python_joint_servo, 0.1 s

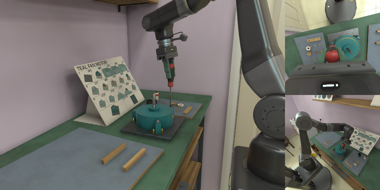R joints 24 29 77 -2 84 166, 447 -253 219, -18 4 -98, 16 99 1, 33. Torso joints 454. Base. Camera 187 648 403, 39 -88 -28, -92 -40 -3
arm.servo_j([0.417, 0.503, 1.352, -0.041, 1.468, 2.895])
arm.gripper.move(0.033)
torso.move(0.454)
base.move(0.000, 0.000, 0.000)

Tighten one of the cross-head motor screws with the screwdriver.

arm.servo_j([0.416, 0.503, 1.359, -0.042, 1.456, 2.927])
arm.gripper.move(0.023)
